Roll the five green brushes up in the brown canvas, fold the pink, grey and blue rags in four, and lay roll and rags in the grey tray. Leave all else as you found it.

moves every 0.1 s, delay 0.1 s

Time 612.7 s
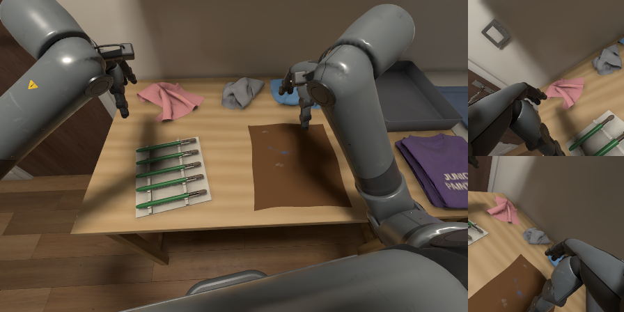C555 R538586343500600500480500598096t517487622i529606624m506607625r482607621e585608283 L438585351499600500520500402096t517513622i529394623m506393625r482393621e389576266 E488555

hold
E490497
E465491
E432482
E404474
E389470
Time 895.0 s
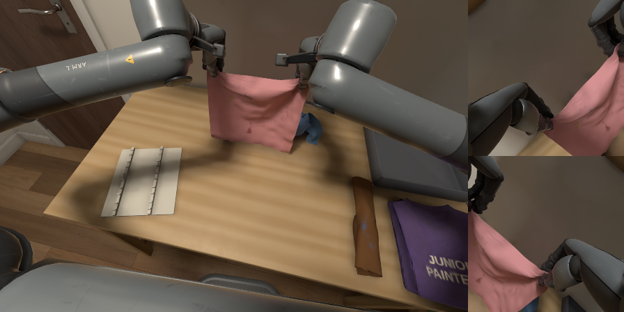C555 R542578356505598520508479597000t516539625i524553626m506550626r487548621e613566278 L491579368505598520463520409000t515462625i524448625m506449626r487453621e400563300 E508555

Le515534502
L500500500500500500500
hold
L500500499
hold
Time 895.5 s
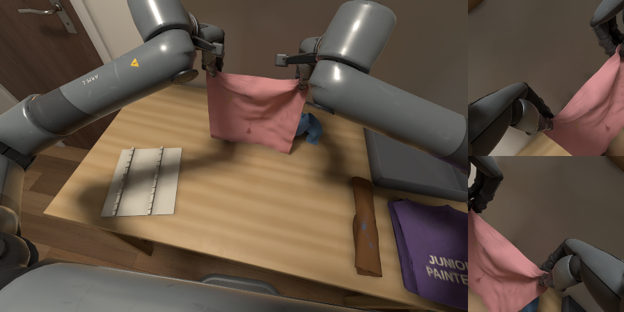C555 R542578356505598520509479597000t516539625i524553626m506550626r487548621e613566278 L491579369505598519464520409000t515462625i524448625m506449626r487453621e404572301 E508555

hold
hold
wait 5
R500501496499500500500 L499502496499500500500
R500503492498500501500 L497504493498500500500
R499505490498500501500 L496504491498500501500
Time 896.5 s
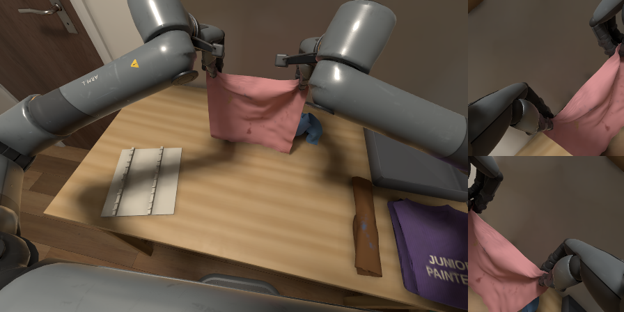C555 R542579355505598519509481598000t516539625i524553626m506550626r487548621e613567277 L490580367505598518464519409000t515462625i524448625m506449626r487453621e403572300 E508555

R499505490498500500500 L496504491498500501500
R500505491497500500500 L496505491498500501500
R499505491497500501500 L496506492498500501500
R498508488497500501500 L497508489497500500500
R497511486496500501500 L497510486496500500500
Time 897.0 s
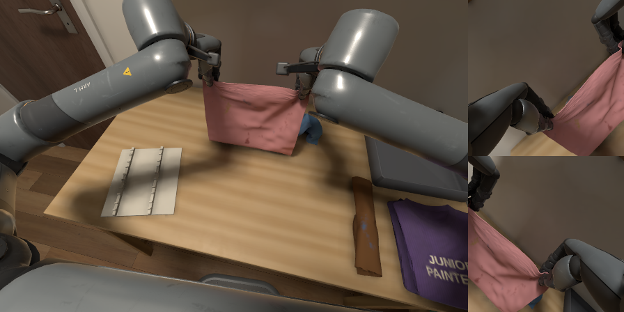C555 R542582349503599515509485598000t516539625i524553626m506550626r487548621e614568275 L488583362503599515464515408000t515462625i524448625m506449626r487453621e400573297 E508555

R496512485496500501500 L496512485496500501500
R496513485496500501500 L496513485496500501500
R497513485496500501500 L496513485496500501500
R497513485496500501500e503502495 L497512485496500501500
R497512485496500500500 L497512486496500501500
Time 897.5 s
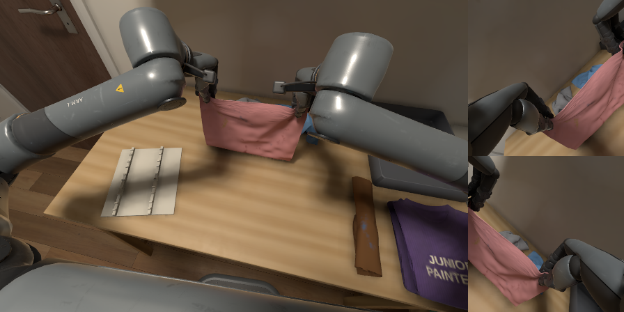C555 R540589341501600507509493599000t516539625i524553626m506550626r487548621e615571273 L486590354502600507464507407000t515462625i524448625m506449626r487453621e397574293 E508555

R497512486496500500500 L497512486496500501500
R496513486495500501500 L496513485495500502500
R496513485495500501500 L496513485495500502500
R496512485496500501500 L496513485496500501500
R496512484496500501500 L497512484496500501500
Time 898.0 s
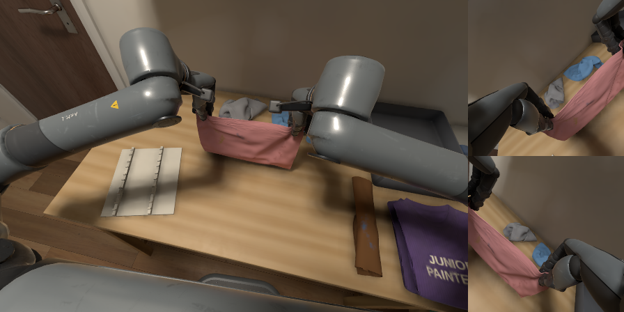C555 R538596333500600499509501600000t516539625i524553626m506550626r487548621e616573270 L484597345500600499464499407000t515462625i524448626m506449626r487453621e395576289 E508555

R496513484496500501500 L497512484496500501500
R496514484495500501500e491531491 L496513484495500501500
R496513484495500501500e477555487 L496514484495500501500e503521489
R496513483495500501500e470558483 L497513484496500501500e521553483
R497513483496500501500e469550481 L496513484496500501500e537571476
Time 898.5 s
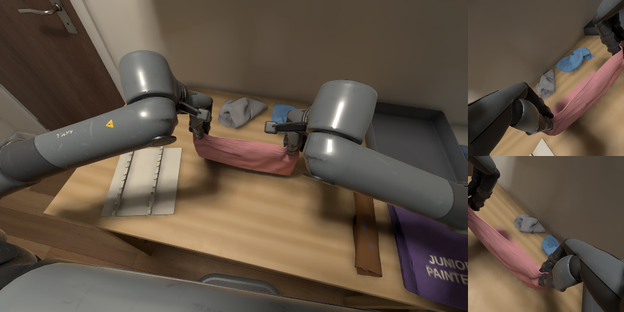C555 R535603323498600491509509599000t516539625i524553626m506550626r487548621e608593264 L482604336498600491464491407000t515462625i524448626m506449626r487453621e397587282 E508555

R497513484496500501500e469543480 L495513484495500501500e546568471
R497514483495500500500e469536480 L495513484495500502500e547555470
R496513483495500500500e471530479 L496514484495500502500e545542471
R496514484496500500500e475524479 L496514483495500502500e542532471
R496513486496500500500e483517482 L496513483495500502500e538525472
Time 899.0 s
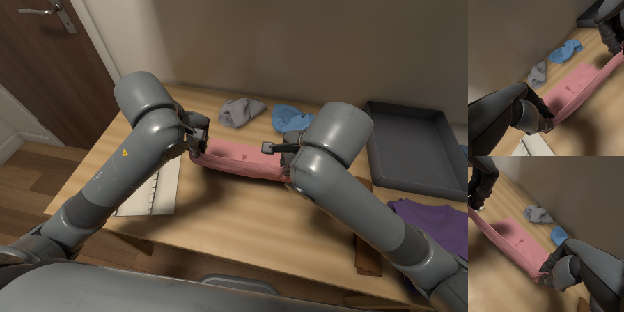C555 R533610314496598483509518598000t516539625i524553626m506550626r487548621e592612253 L480611327497598482464482409000t515462625i524447626m506449626r487453621e421615266 E508555

R497508492e492508490 L496513484496500502500e534519473
R499503498499500500500 L497512485496500502500e529514475
L499507491e517507486
L500502497
hold
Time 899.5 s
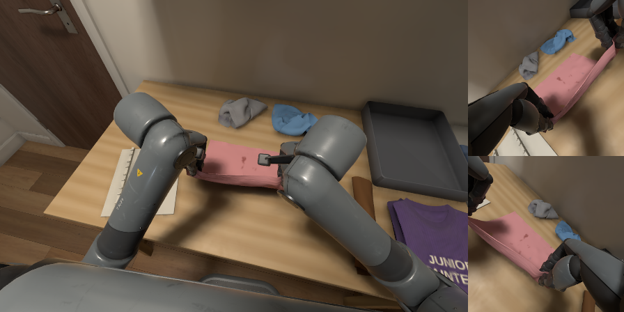C555 R532613311495598480508521597000t516539625i524553626m506550626r487548621e589614250 L478616320494597476464476410000t515462625i524447626m506449626r487453621e432622255 E508555

hold
L500500500
R501500501 L500500501499500500500
R501501504498500501500 L501501507498500500500
R502503508496500502500 L503501512498500500500e498497516
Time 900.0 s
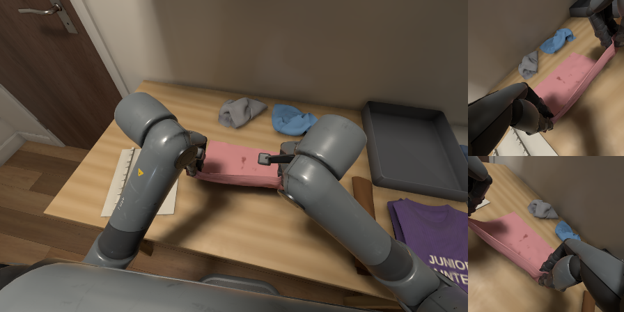C555 R533613312495598478508522597000t516539625i524553626m506550626r487548621e589614251 L478616321494597475464474410000t515462625i524447626m506449626r487453621e433622257 E508555

R502504511496500501500e500498507 L503501515497500501500e492494521
R502503511496500501500e501496509 L503501515497500501500e492493522
R502503510496500501500e500497508 L503500515497500500500e494493520
R502504510496500501500e498498507 L503500514497500500500e496493518
R503504510496500501500e498498507 L503500515497500501500e498493518
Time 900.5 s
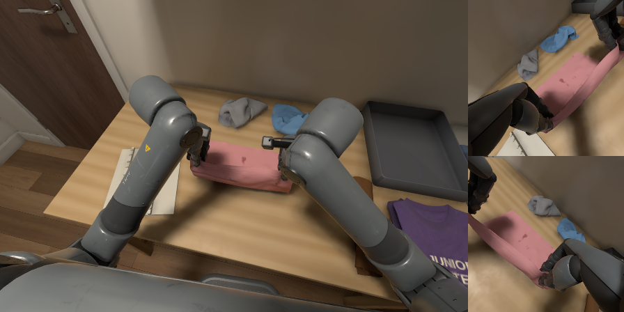C555 R534615317493595471508530595000t516539625i524553626m506550626r487548621e588613255 L480617329493595469465468412000t515462625i524447626m506449626r487453621e430618268 E508555

R503504511496500501500e500497508 L503501515497500501500e498493517
R503505513496500501500e505493510 L504504515497500500500e495492517
R503506515496500501500e510489512 L504506515496500500500e491490517
R503506516496500502500e512487513 L503506515496500501500e490488518
R504507516496500502500e512486513 L503506516496500501500e491487518
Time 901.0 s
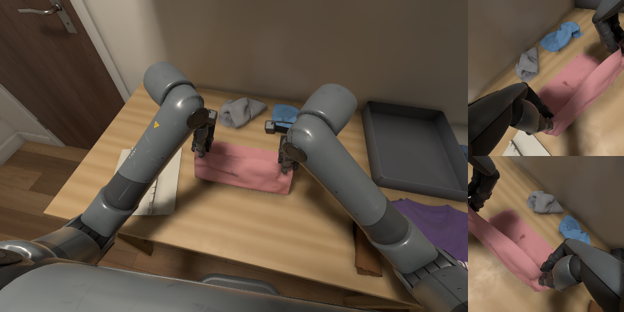C555 R535618325491592463507538592000t516539625i524553626m506550626r487548621e592608261 L482619337491592462466461414000t515462625i524447626m506449626r487453621e427613278 E508555

R504507515496500501500e511485513 L504506516496500501500e492486518
R504506515496501501500e510485514 L504506515496500501500e492486518
R503506516496500501500e510484514 L504506515496500500500e493485517
R503506515496500501500e508485513 L503506514496500500500e494486516
R502503509e505491507 L502504509e496491510
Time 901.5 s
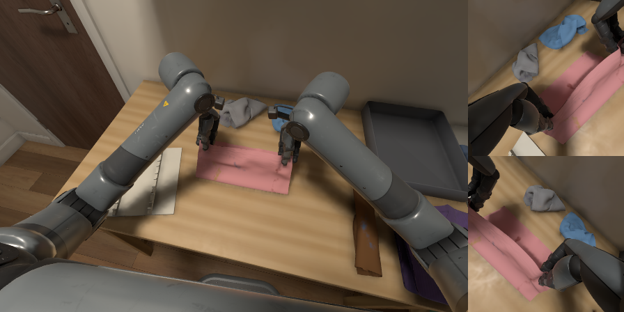C555 R537622333489589455506546589000t516539625i524553626m506551626r487548621e597600268 L484623345490588454466454418000t515462625i524447626m506449626r487453621e423605288 E508555

R501501502
hold
hold
hold
hold
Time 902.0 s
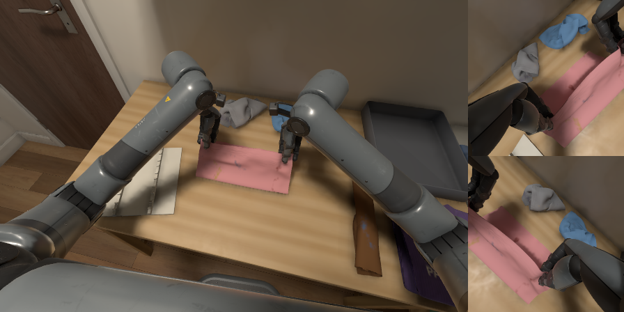C555 R537622334489588455506546589000t516539625i524553626m506551626r487548621e598599269 L484623346490588454466454418000t515462625i524447626m506449626r487453621e422604289 E508555

hold
hold
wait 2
R501504505499500501500 L501504505499500501500
R502508509497500501500 L502508509498500501500e500493508
R503510511497500500500 L503509511497500501500e498490510
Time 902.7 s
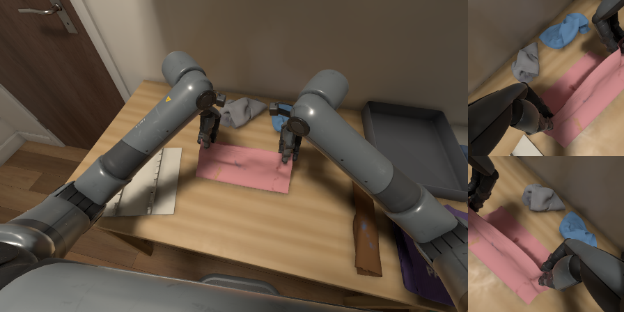C555 R538623335488588454506547588000t516539625i524553626m506551626r487548621e597599270 L484624347489588453467452419000t515462625i524447626m506449626r487453621e423603291 E508555

R503510510497500500500 L502509511497500501500e500491510
R502509510497500501500 L502509510497500500500e503495508
R502508510498500501500 L502508510497500500500
R503509510498500501500 L503508510498500500500
R503509510498500501500 L503509509498500501500
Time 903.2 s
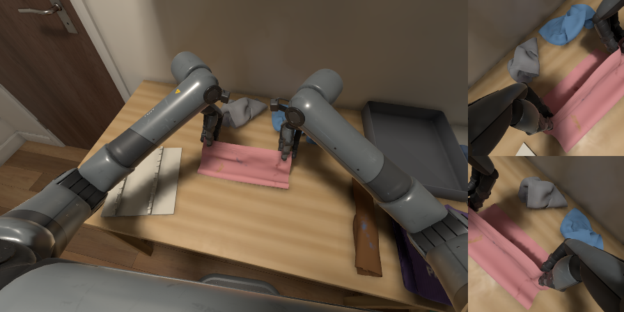C555 R539628341487585449506552585000t516539625i524553626m506551626r487548621e595598273 L485629353488585448467447422000t515461625i524447626m506449626r487453621e425599295 E508555

R502509508498500500500 L502510508498500501500
R502509507 L501509507
R502509506499500500500 L501509506499500500500
R502509505 L501509505
R502510505 L502510505499500500500
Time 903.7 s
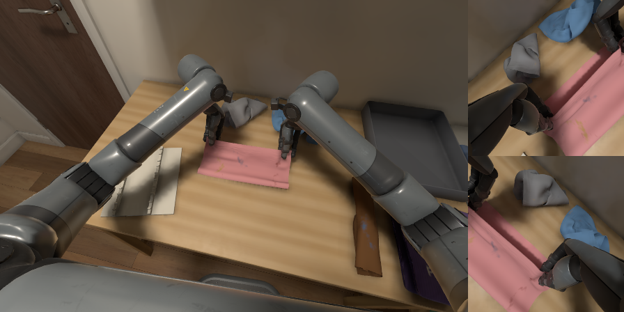C555 R540633345487583446505555583000t516539625i524553626m506551626r487548621e593598275 L486634357487583445468444423000t515461625i524447626m506449626r487453621e428599298 E508555

R501510506499500500500 L502510506
R501510506 L501509506499500500500
R501509505499500501500 L501509505
R501505503 L501505503
hold
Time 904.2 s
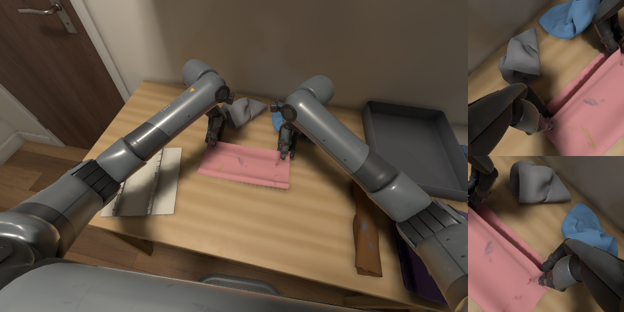C555 R541638348486582444505557582000t516539625i524553626m506551626r487548621e592598276 L487639360487582444468443424000t515461625i524447626m506449626r487453621e430598299 E508555

hold
hold
hold
R500501500 L500502501
R500503501 L501503502
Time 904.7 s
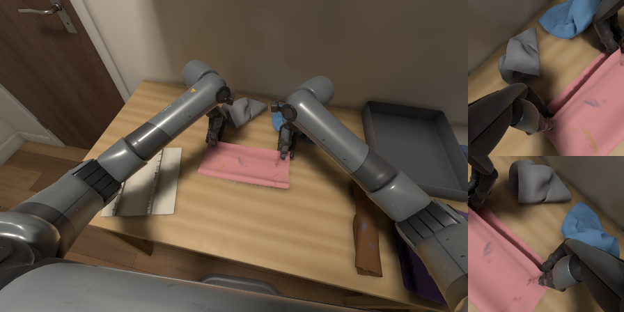C555 R541639348486582444505557582000t516539625i524553626m506551626r487548621e592598276 L487640360487582444468443424000t515461625i524447626m506449626r487453621e430598299 E508555

L501502502
L500500501
hold
hold
Rm500493496
Rt502512496i500494498m500498497r500504500 Lt503488496i500506498m500502498r500496501
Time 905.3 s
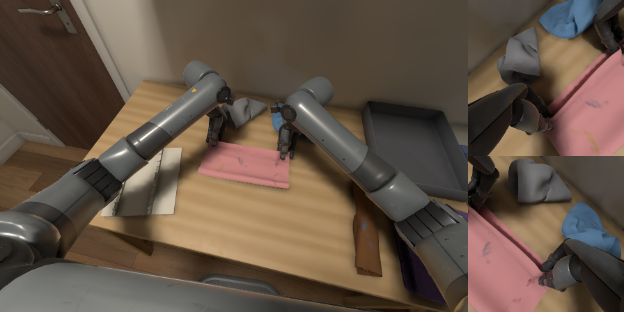C555 R541639348486582444505557582000t516539625i524553626m506551626r487548621e591598276 L487640361487582444468443424000t515461625i524447626m506449626r487453621e431598299 E508555

Rt501500498i500505499m500508499r499510501 Lt502500498i501494500m500493499r499490501
Rt501491499i501510500m500515501r499514501 Lt502508499i501490499m500489500r499486501
Rt501489499i501509498m500511499r499509500 Lt501510499i501489500m500489499r499490500
Ri501508499m500507499r499507499 Li501491499m500492499r499493499
Rt500496500i500504500m500504499r500504499 Lt500504500i500496500r500495499
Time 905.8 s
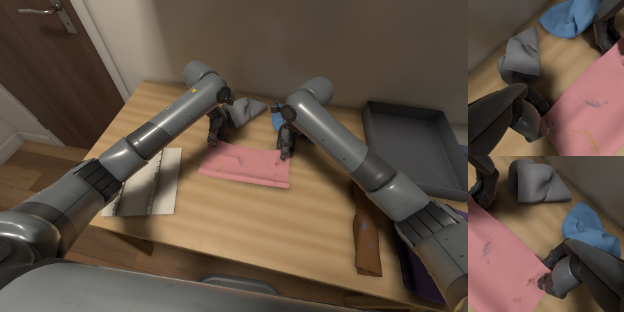C555 R541639348486582444505557582015t517530623i525562624m506562624r486561621e591598276 L487640361487582444468443424016t517470624i525436625m506437625r486439621e431598299 E508555

Ri500502501 Lm500499500
Rm500503500 Lr500498500
Rm500503501 Li500501500
Rm500503501
Rm500503501
Rm500503501
Lm500499500
hold
Rm500504502
hold
Lm500499501
R501499502 L501499502
R501497505 L501497504
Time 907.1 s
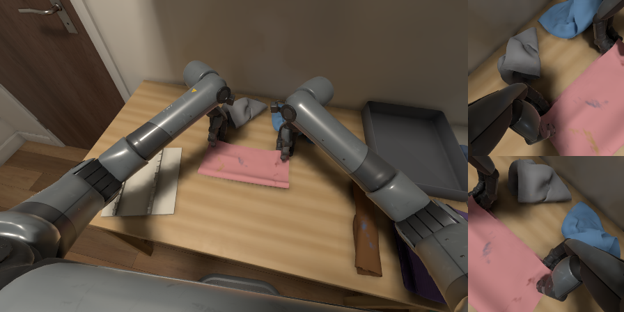C555 R541639348486582445505556582019t517529623i525564625m506565625r486564621e591598276 L487640361487582444468443424019t517471624i525436625m506436625r486436621e431598300 E508555

R501497506 L501496505
R501496506 L501496505m500501500
R501495505m500498499 L501496505m500501499
R502495505 L501496505
R502496505m500497499 L501496505
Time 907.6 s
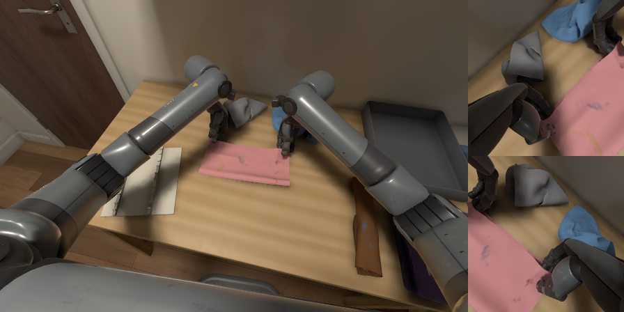C555 R542637351486582444505557582019t517529623i525564625m506565625r486564621e591596279 L488638364487582444468443424018t517471624i525436625m506436624r486436621e433596302 E508555

R501496505 L501495504
R500492503503500499500 L500492502503500499500
R500487499506500498500 L499488500506500499500
R500486497508500498500 L498486498508500499500
R501486497508500498500 L499485498508500498500
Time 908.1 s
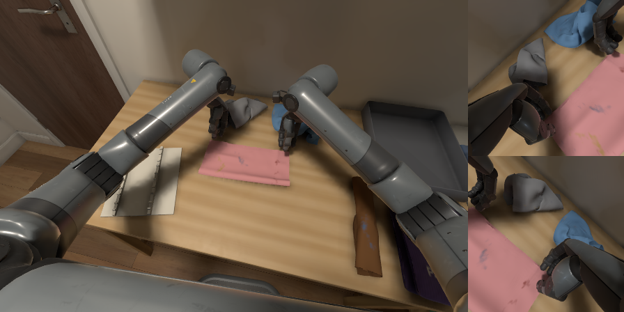C555 R542632353488586451506550586018t517529623i525564625m506564625r486564621e592595278 L488633365488586451467450420018t517471624i525436625m506436624r486436621e430596301 E508555

R501486498507500498500 L499486498507500498500
R500487499506500499500 L499488499506500498500
R500492499504500499500 L499493499504500499500
hold
R500500500
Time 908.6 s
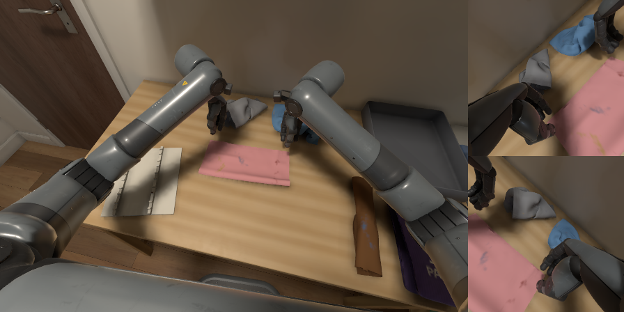C555 R543627352490591459507541591018t517529623i525564625m506564625r486564621e595595276 L487628365490591459466458416018t517471624i525436625m506436624r486436621e427597299 E508555

hold
R499500500500499500500t500497500i500503500m500503500r500503500 L500499501
R495500498502494500500t500491500i501508500m500509500r499509500 L497497503502501500500
R492499496504489501500t500486500i501513500m500513500r499513500 L494495504504502499500
R491499496505487501500t500486500i501513500m500514500r499514500 L492494505505502499500
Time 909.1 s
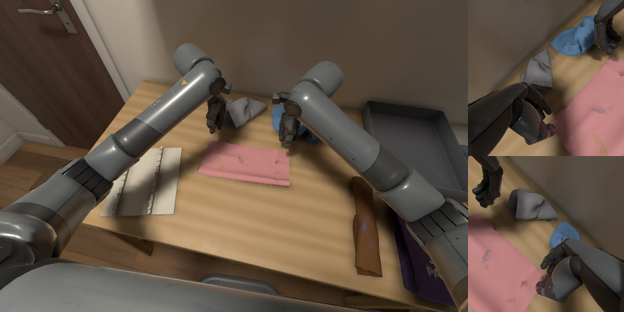C555 R541627351493592461499539592034t517522623i526572625m506572625r485572621e595596275 L486627366490592461464461415018t517471624i525436625m506436624r486436621e425597298 E508555

R490499496505486500500 L492494506505502499500
R490500496505486500500 L492494506505502499500
R490500496505486500500 L492494505505502499500
R490499496505486500500 L493493505505502499500
R490499496505487500500 L493493505504502499500
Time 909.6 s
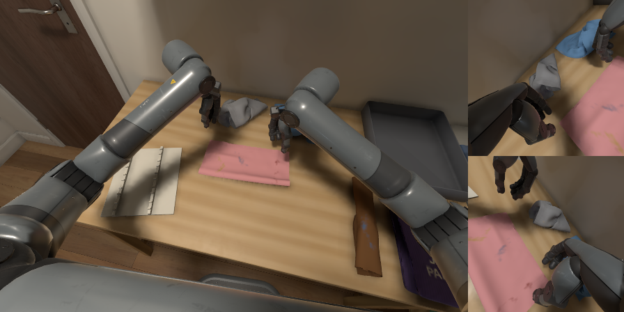C555 R536627350503595470474530592052t517513623i527580625m506581625r484581621e597596274 L482623369491595471460470413018t517471624i525436625m506436624r486436621e422596297 E508555

R491499496505487501500 L492494506504502499500
R491500496505486501500 L492495506505502499500
R490500496505486500500 L492495505505502499500
R490499496505487500500 L493494505505502499500
R491499496505487500500 L492494506505503499500
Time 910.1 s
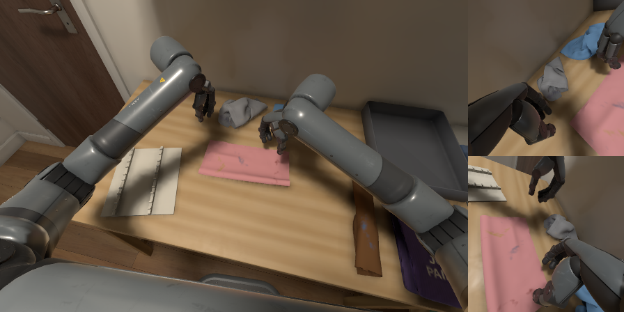C555 R530626348509598481451521584052t517513623i527580625m506581625r484581621e598596272 L478620373492598480456478413018t517471624i525436625m506436624r486436621e418596295 E508555

R491500496504486501500 L492494506505503499500
R490503496503485502500 L492495505504503499500
R488506496503485503500 L492496506503503498500
R488507497503485504500 L492497506503503498500
R488507498502485504500 L492497506504503498500
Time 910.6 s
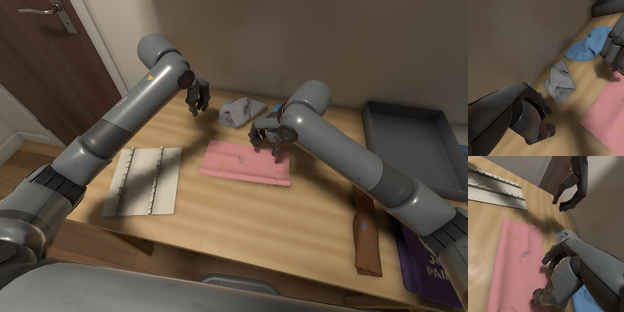C555 R524629346508599490428513568052t517513623i527580625m506581625r484581621e599596271 L473618377493599488450486414018t517471624i525436625m506436624r486436621e415595293 E508555

R488507498502485503500 L492497506503504498500
R488507497502484503500 L491498506503504498500
R488507497502484504500 L491498506503504498500
R488507497502485504500 L491497506503504498500
R488507497502485504500 L492497506503503498500
